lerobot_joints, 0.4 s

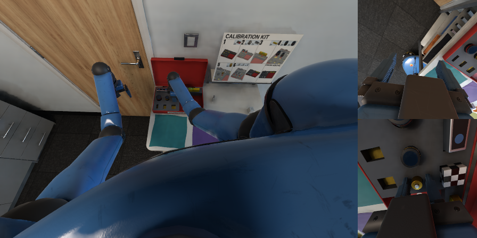R joints -3 28 61 0 -88 -63, 598 -193 53, 0 0 -100, 91 -41 0, 38. L joints -7 36 74 0 -110 7, 632 147 206, 0 0 -100, 0 -100 0, 94. Torso joints 762. Base. Head -22 66. Camera 85 -23 864, 38 -15 -91, -37 -93 0
{"right_j1.pos": -2.6, "right_j2.pos": 27.7, "right_j3.pos": 60.8, "right_j4.pos": -0.3, "right_j5.pos": -88.4, "right_j6.pos": -63.3, "right_grip.pos": 40, "left_j1.pos": -7.0, "left_j2.pos": 36.3, "left_j3.pos": 73.6, "left_j4.pos": 0.0, "left_j5.pos": -110.0, "left_j6.pos": 7.1, "left_grip.pos": 100, "t1.pos": 761.9, "forward.pos": 0.0, "left.pos": 0.0, "turn_left.pos": 0.0, "pan.pos": -22.0, "tilt.pos": 66.0}

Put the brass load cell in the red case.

{"right_j1.pos": -2.7, "right_j2.pos": 27.0, "right_j3.pos": 63.8, "right_j4.pos": -0.2, "right_j5.pos": -90.6, "right_j6.pos": -63.2, "right_grip.pos": 56, "left_j1.pos": -7.0, "left_j2.pos": 36.3, "left_j3.pos": 73.8, "left_j4.pos": 0.0, "left_j5.pos": -110.1, "left_j6.pos": 7.1, "left_grip.pos": 100, "t1.pos": 761.8, "forward.pos": -0.1, "left.pos": 0.0, "turn_left.pos": 0.0, "pan.pos": -22.0, "tilt.pos": 66.0}
